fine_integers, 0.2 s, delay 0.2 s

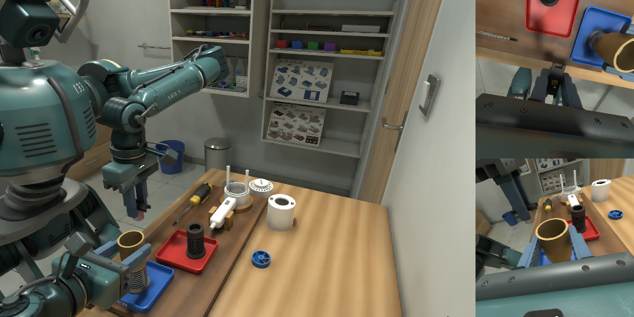R 367 -94 125, -2 98 -21, 100 2 -1, 45. L 308 -7 140, -1 0 -100, 0 -100 0, 23. Base. Camera 691 -402 508, -32 84 -43, 93 37 3
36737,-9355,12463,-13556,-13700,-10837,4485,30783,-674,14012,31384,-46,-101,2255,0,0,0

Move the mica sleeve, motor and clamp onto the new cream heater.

36687,-9248,10673,-13535,-13724,-10809,3290,30857,-869,14009,31384,-48,-100,1035,-12,-7,0
